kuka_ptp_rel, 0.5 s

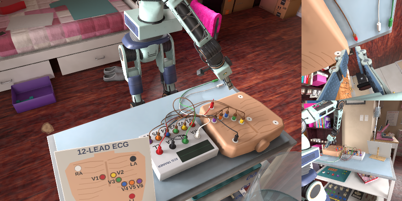R joints 29 57 41 99 0 34 93, 536 160 143, -1 56 -83, -99 10 8, 21. Torso joints 422. Base. Camera 1157 -542 860, -65 31 -69, 43 90 0

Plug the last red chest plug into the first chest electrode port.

PTP_REL {A1 17.58, A2 17.25, A3 8.63, A4 12.95, A5 1.52, A6 -21.70, A7 -14.88}
